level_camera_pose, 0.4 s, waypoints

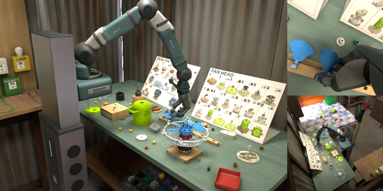R 165 563 1245, -56 80 -20, 76 59 26, 0, tips 42 34 123, 20 42 116, 5 40 64. Base. Camera 615, 0 33 94, 100 0 0
R541641561444580480576559526000t500500500i500500500m500500500 B500500500

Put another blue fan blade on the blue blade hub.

R541637561443580481576560526000t497502500i500499500m500499500 B500500501
